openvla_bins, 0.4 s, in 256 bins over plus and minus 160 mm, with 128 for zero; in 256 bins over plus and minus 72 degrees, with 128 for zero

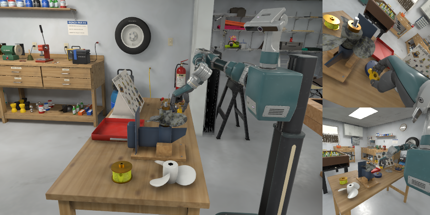R 94 12 1204, -2 95 31, -100 -4 6, 17, tips 15 30 124, 23 64 125, 5 62 124, -10 42 56, -22 42 51. Camera 557, 3 -95 -31

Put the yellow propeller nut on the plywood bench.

135 197 144 128 139 132 7 128 128 128 128 128 128 128 128 128 128 128 128 128 128 128
